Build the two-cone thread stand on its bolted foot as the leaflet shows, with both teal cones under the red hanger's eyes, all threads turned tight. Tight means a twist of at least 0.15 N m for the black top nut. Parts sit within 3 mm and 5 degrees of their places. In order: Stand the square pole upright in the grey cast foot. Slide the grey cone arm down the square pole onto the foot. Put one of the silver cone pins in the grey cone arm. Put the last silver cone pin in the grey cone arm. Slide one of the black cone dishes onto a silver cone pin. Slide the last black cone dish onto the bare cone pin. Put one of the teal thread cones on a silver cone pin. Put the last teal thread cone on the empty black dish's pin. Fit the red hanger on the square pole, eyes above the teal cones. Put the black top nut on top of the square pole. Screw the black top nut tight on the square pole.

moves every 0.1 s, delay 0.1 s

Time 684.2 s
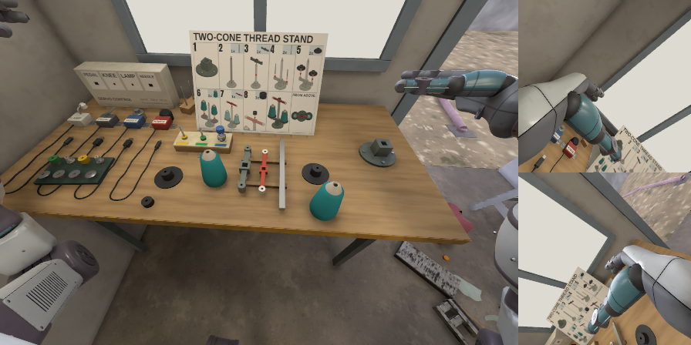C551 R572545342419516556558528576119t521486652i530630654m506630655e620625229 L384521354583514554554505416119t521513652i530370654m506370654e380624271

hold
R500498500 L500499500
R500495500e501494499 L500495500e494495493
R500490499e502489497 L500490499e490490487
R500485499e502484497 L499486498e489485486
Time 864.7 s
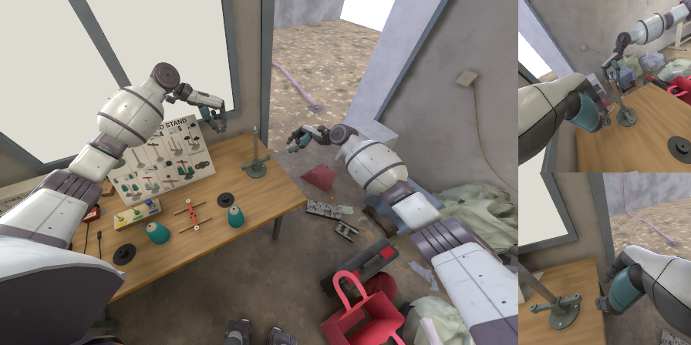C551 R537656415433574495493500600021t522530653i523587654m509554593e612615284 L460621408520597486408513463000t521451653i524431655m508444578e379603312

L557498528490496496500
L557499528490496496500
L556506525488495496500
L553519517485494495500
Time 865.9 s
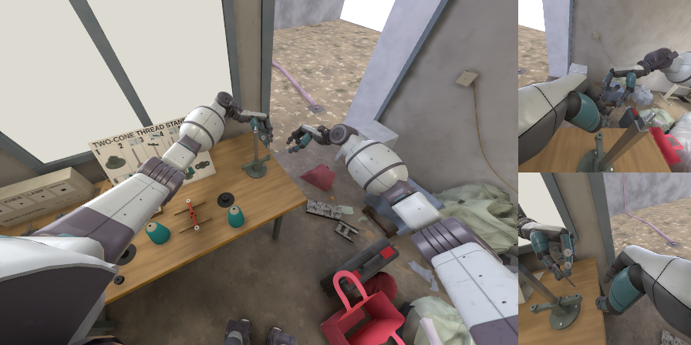C551 R537656416433574495493500600021t522530653i523587654m509554593e612615284 L507646416546567441420501439000t521451653i524431655m508444578e425612328

hold
hold
hold
hold
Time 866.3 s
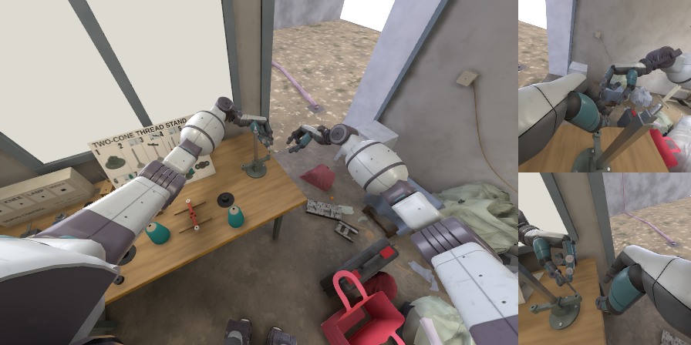C551 R537656416433574495493500600021t522530653i523587654m509554593e612615284 L508649416547565441421501438000t521451653i524431655m508444578e425613327

hold
hold
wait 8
L500500500499500500500
L499502500497501500500
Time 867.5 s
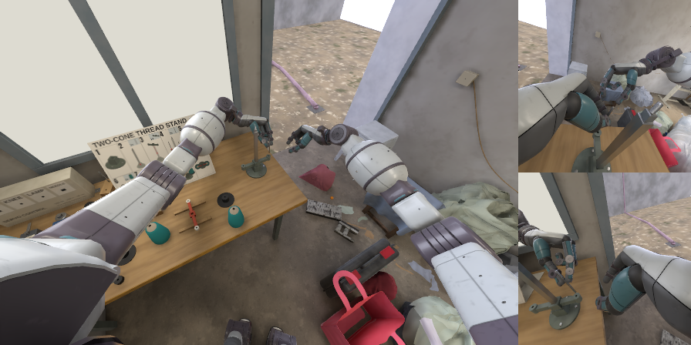C551 R537656416433574495493500600021t522530653i523587654m509554593e612615284 L508649415547565441421501438000t521451653i524431655m508444578e425613327

L499504501495501499500
L499507502495500499500
L499507501497500500500
L499504500
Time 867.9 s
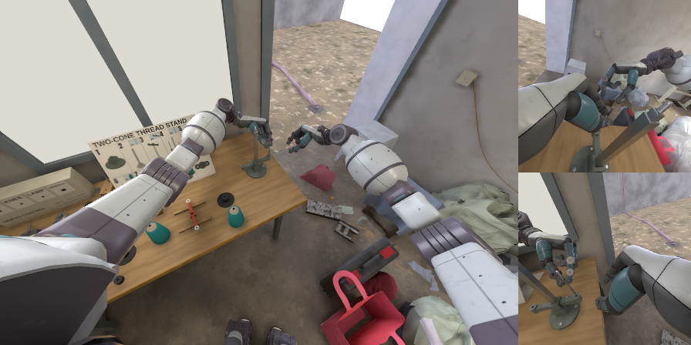C551 R537656416433574495493500600021t522530653i523587654m509554593e612615284 L507651416547561437421498439000t521451653i524431655m508444578e428612329

hold
hold
L500501500
L500501500499500500500
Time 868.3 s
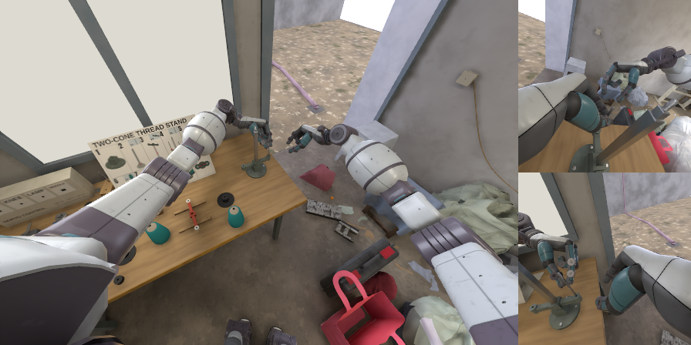C551 R537656416433574495493500600021t522530653i523587654m509554593e612615284 L507652416547561436421497439000t521451653i524431655m508444578e429611329

hold
hold
hold
hold
hold
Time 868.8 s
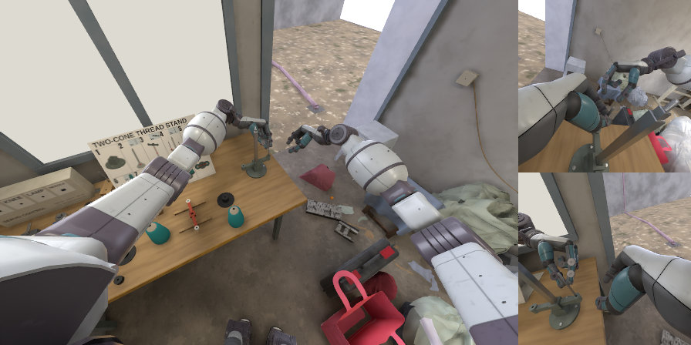C551 R537656416433574495493500600021t522530653i523587654m509554593e612615284 L507652416547560435421497439000t521451653i524431655m508444578e429611329

L501501500501500502500
L501501501501500504500
L501501501t502491497
L501500500500500502500
L501502499
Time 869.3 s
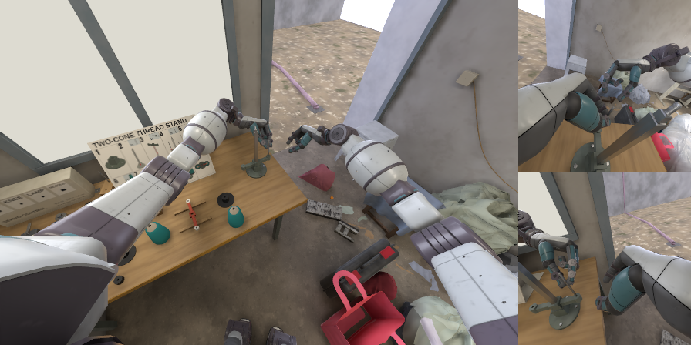C551 R537656416433574495493500600021t522530653i523587654m509554593e612615284 L507652416545562436421494439000t521451653i524431655m508444578e429611330

L500502500500500500500
L500503500
L500503500
L500503500
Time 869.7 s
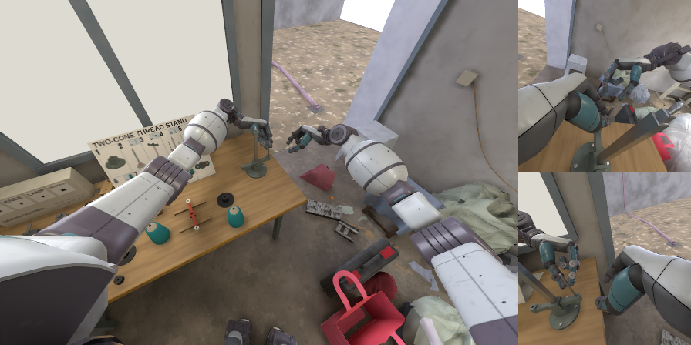C551 R537656415433574495493500600021t522530653i523587654m509554593e612615284 L507653416544563436421494439000t521451653i524431655m508444578e429611330

L500503500
L500504500
L500505500
L500505500
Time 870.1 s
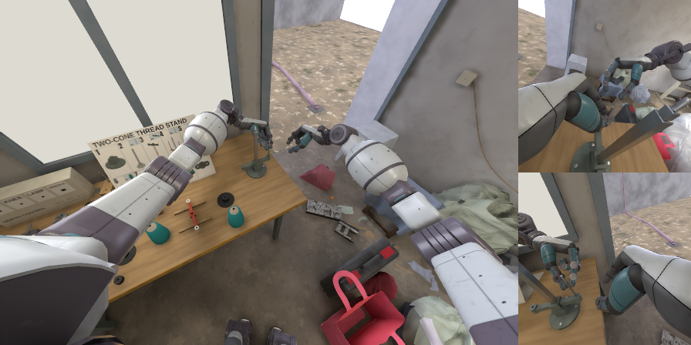C551 R537656416433574495493500600021t522530653i523587654m509554593e612615284 L507655416544563436421494439000t521451653i524431655m508444578e429611330

L500505500
L500505500
L500505500
L500505500
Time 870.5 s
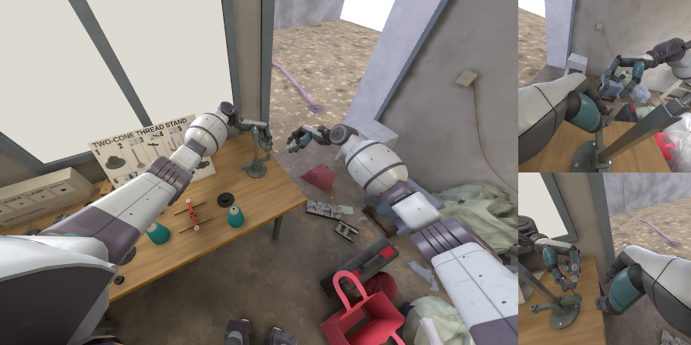C551 R537656416433574495493500600021t522530653i523587654m509554593e612615284 L507657416544563436421494439000t521451653i524431655m508444578e430611330

L500506500
L500506500
L500505500
L500500500
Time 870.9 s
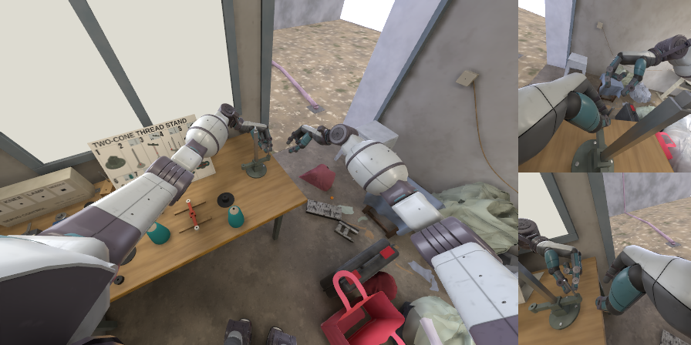C551 R537656416433574495493500600021t522530653i523587654m509554593e612615284 L507659416545562436421494439000t521451653i524431655m508444578e431611330

hold
hold
hold
hold
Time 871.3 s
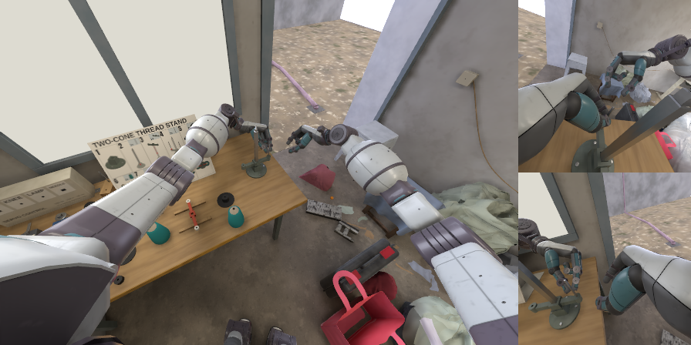C551 R537656415433574495493500600021t522530653i523587654m509554593e612615284 L507659416545563436421494439000t522451653i524431655m508444578e431611330

hold
Lt501493498
Lt501497499i501504499
Lt500501500i500499500
hold
Li500499500
Lt500501500i500499500
Lt500502500i499498500
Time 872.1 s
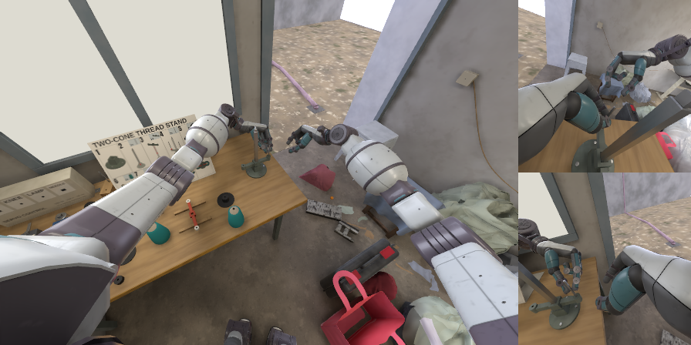C551 R537656415433574495493500600021t522530653i523587654m509554593e612615284 L507659416544563436421494439000t521453653i524430655m508444578e431611330

Lt500506500i499495500m500500502
Lt500508500i499493500
Lm500501509
Lm500501505
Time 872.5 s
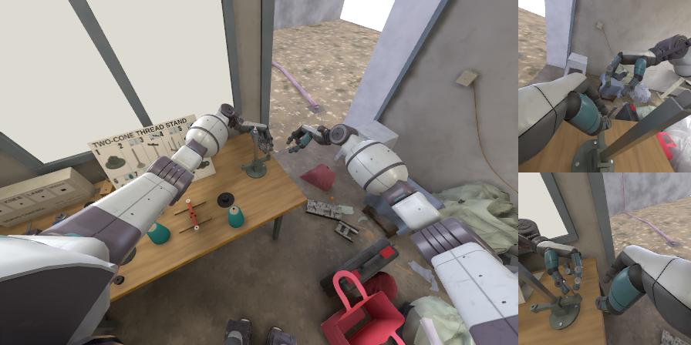C551 R537656416433574495493500600021t522530653i523587654m509554593e612615284 L507659416544563436421494439003t521458653i524425655m509444580e431611330

Lm500501508
Lm500500507
L499494500
L499487501
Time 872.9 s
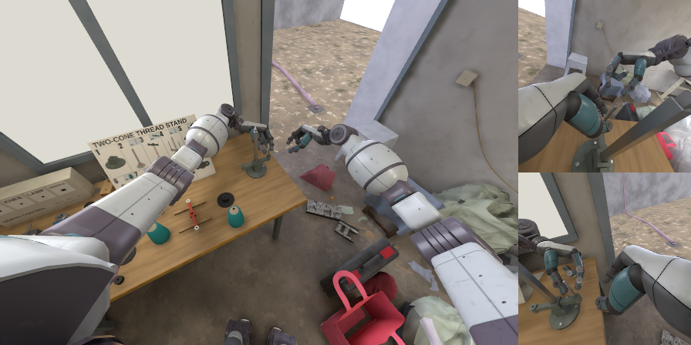C551 R537656416433574495493500600021t522530653i523587654m509554593e612615284 L507659416544563436421494439007t521461653i523422655m509446590e431611330

L498479502m500500501
L498475503m500500501
L497474503
L497477503
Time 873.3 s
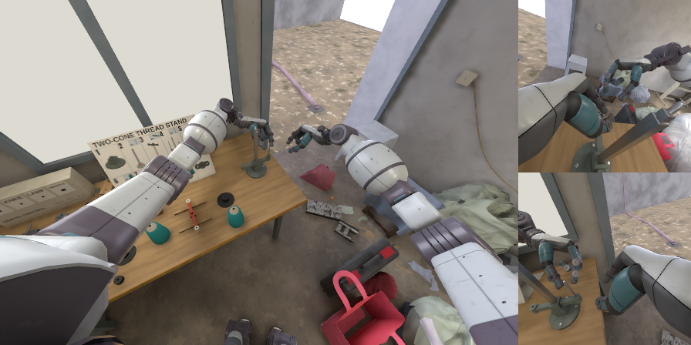C551 R537656416433574495493500600021t522530653i523587654m509554593e612615284 L507651416544563436421494439007t521461653i523422655m509446592e429610330

L498485502
L500493501
hold
hold
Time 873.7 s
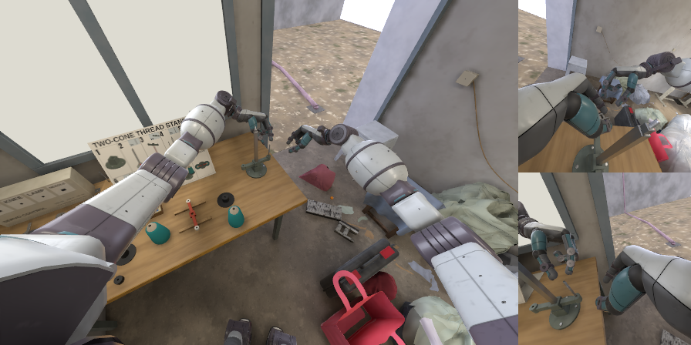C551 R537656416433574495493500600021t522530653i523587654m509554593e612615284 L506645417544563436421494439007t521461653i523422655m509446593e427609331

hold
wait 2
L501501500
hold
hold
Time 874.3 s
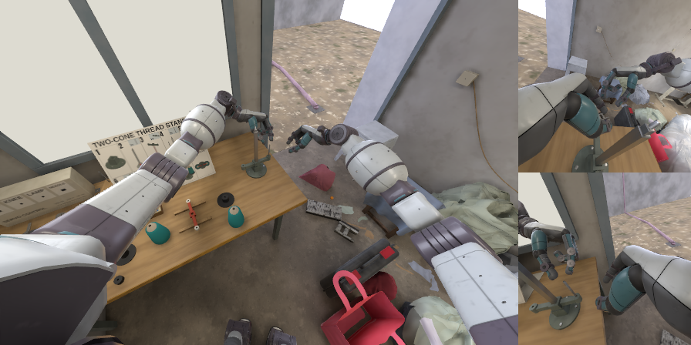C551 R537656416433574495493500600021t522530653i523587654m509554593e612615284 L506645417544563436421494439007t521461653i523422655m509446593e427609331

hold
L496488505500493502500
L491475510500485503500
L483464511499479504500
L477461509499475505500
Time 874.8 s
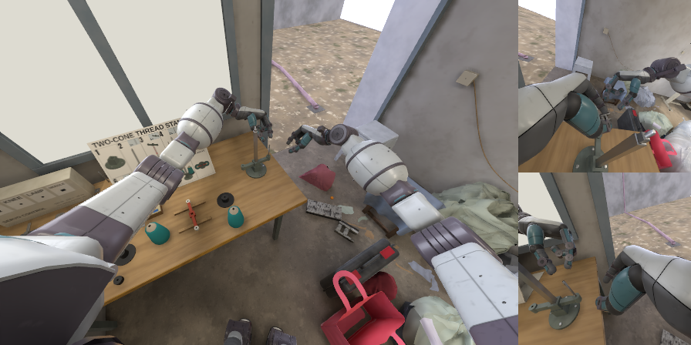C551 R537656415433574495493500600021t522530653i523587654m509554593e612615284 L505640419549564441428492431007t521461653i523422655m509446593e422610328

L469460506499473506500e446502479
L462461501499473506500
L452465496499473505500
L445469491499475504500
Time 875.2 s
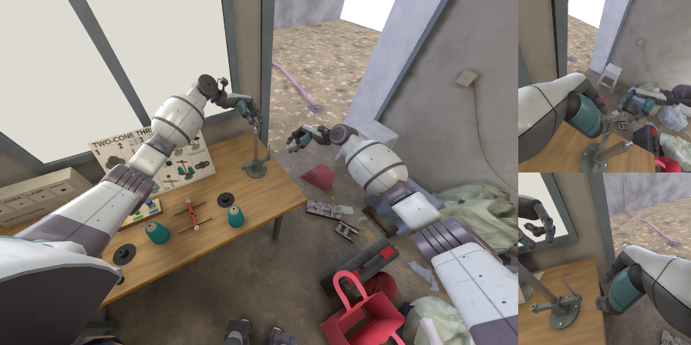C551 R537656415433574495493500600021t522530653i523587654m509554593e612615284 L493623423562568461459486410007t521461653i523422655m509446593e401611320

L441475485499478504500
L441480482499481504500
L440485479499484503500
L440489478499486503500
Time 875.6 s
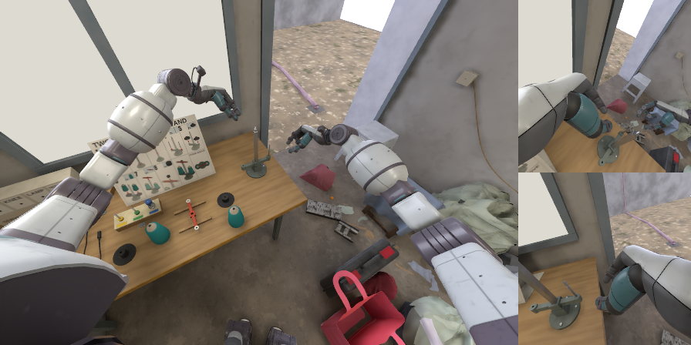C551 R537656415433574495493500600021t522530653i523587654m509554593e612615284 L469612418567572483492484402007t521461653i523422655m509446593e378608306

L439492477498487503500
L440493476498488502500
L439493476499489502500
L440494476499489503500
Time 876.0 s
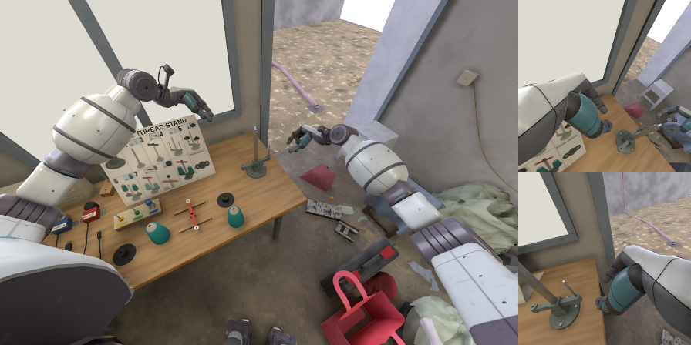C551 R537656415433574495493500600021t522530653i523587654m509554593e612615284 L444608408567574495513482402007t521461653i523422655m509446593e357601289

L443494477499489503500
L449494478499490502500e475483461
L450494479499491502500e493512464
L446495478499490502500e500522464
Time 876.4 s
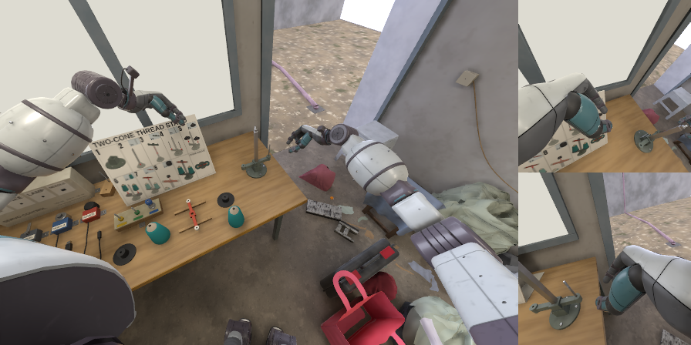C551 R537656416433574495493500600021t522530653i523587654m509554593e612615284 L420605399564576506529483406007t521461653i523422655m509446593e343590271

L442495477499489503500e496513462
L440494476498488503500e495508463
L440494475498488503500
L440494475499488503500
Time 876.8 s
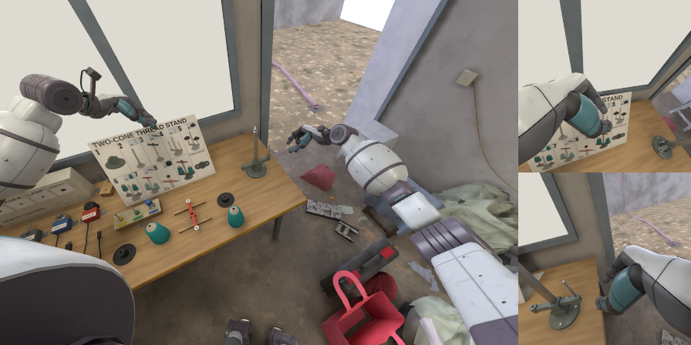C551 R537657415433574495493500600021t522530653i523587654m509554593e612615284 L396602389560578515544483412007t521461653i523422655m509446593e341597254

L440495476499488504500
L440495476498488503500
L440497476498488503500
L439501477499486503500
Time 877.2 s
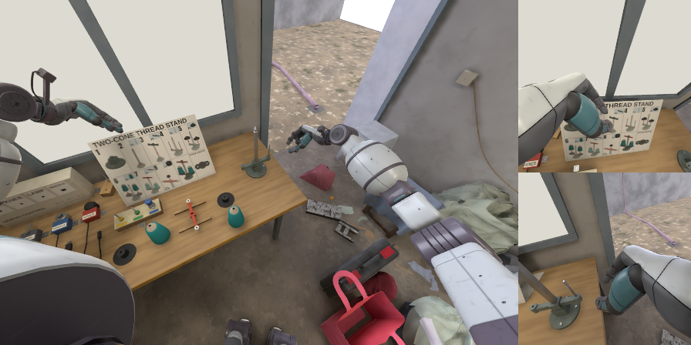C551 R537656416433574495493500600021t522530653i523587654m509554593e612615284 L371599379554581525560484421007t521461653i523422655m509446593e342602241

L439507480499484504500
L440514483498482505500
L443524487498480505500e505508483
L447534493498477505500
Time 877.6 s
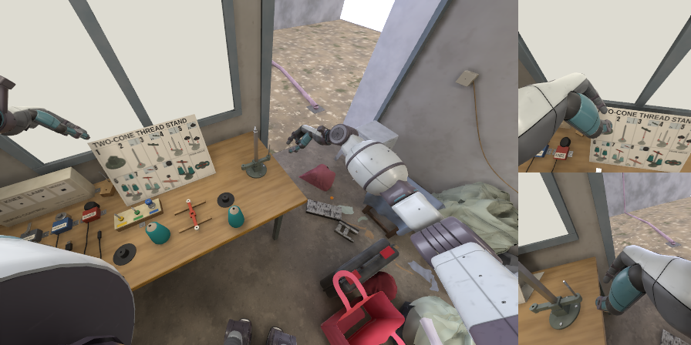C551 R537656416433574495493500600021t522530653i523587654m509554593e612615284 L345601371543583535576487437007t521461653i523422655m509446593e345606232

L454545499498475506500
L463552506498475506500
L473556510498476506500
L481556514499478506500e512516514
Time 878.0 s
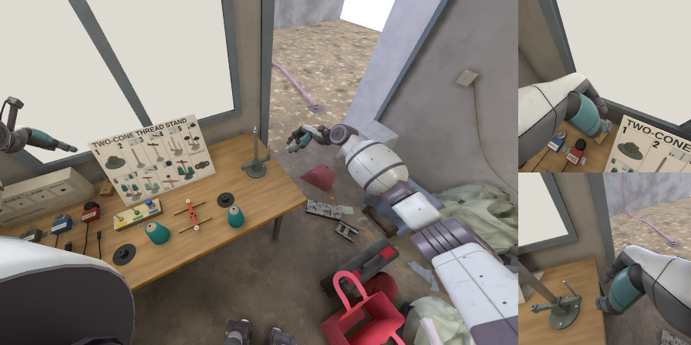C551 R537656415433574495493500600021t522530653i523587654m509554593e612615284 L325617371524586544594492466007t521461653i523422655m509446593e348611229

L488552515499481505500e512515518
L494547515499484504500e513515520
L497539513499487504500e512514519
L499531510499490503500e511512517
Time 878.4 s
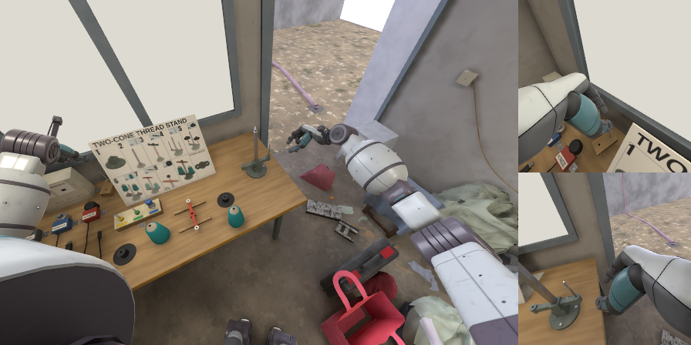C551 R537656416433574495493500600021t522530653i523587654m509554593e612615284 L318638377506588547600497493007t521461653i523422655m509446593e352617236

L500521507499493502500e508509512
hold
hold
hold
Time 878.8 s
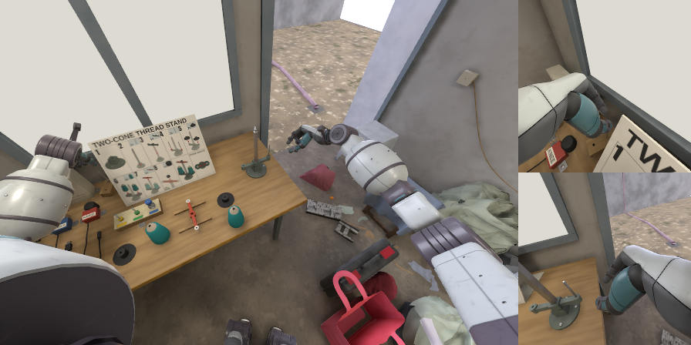C551 R537656415433574495493500600021t522530653i523587654m509554593e612615284 L317646379498588547600500503007t521461653i523422655m509446593e355620241

hold
hold
hold
L500501500
hold
